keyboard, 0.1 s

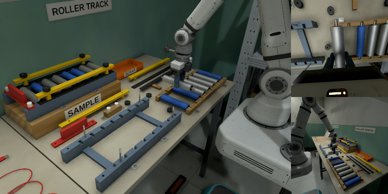R 169 497 933, 0 100 1, 63 -1 78, 33. Base. Camera 622, 1 52 85, 100 -2 0

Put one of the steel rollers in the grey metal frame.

> a16 r3 s21 x8
